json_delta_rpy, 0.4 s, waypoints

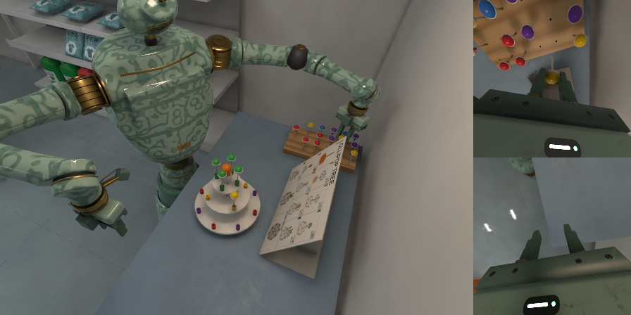R 428 -328 282, -1 2 -100, 84 54 0, 45. L 494 536 172, 2 -15 -99, 100 1 2, 26. Base. Camera 856 -257 892, -54 39 -74, 58 81 1

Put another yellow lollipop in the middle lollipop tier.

{"right": {"position": {"x": 0.2, "y": -0.2, "z": -0.2}}, "left": {"position": {"x": -36.8, "y": -121.6, "z": 74.6}, "rotation": {"roll": 0.3, "pitch": 0.7, "yaw": -3.3}, "grip": 0.21}}
